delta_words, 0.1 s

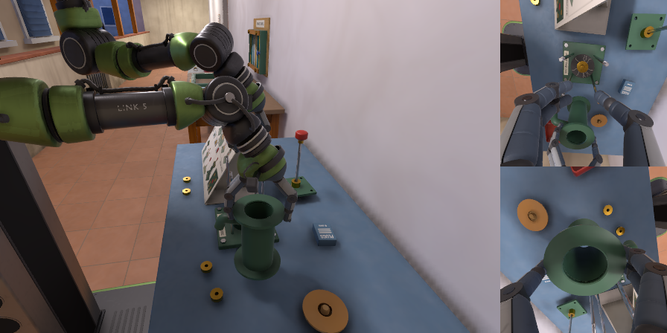R 23 341 417, 0 100 0, -99 0 15, 96, tips 0 -56 145, 12 56 147, -12 57 147. L -8 268 597, 0 100 1, 98 0 19, 32, tips 0 24 145, 12 -24 147, -12 -24 147. Base. Camera 1259, 1 49 87, 100 -1 0

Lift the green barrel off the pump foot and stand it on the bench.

R left 1 down 44 near 1 cw 1 close 15t500539496i500469500m500470500 L left 2 down 6 near 2 tipaway 0t500500500i500500499m500500499 B500500500
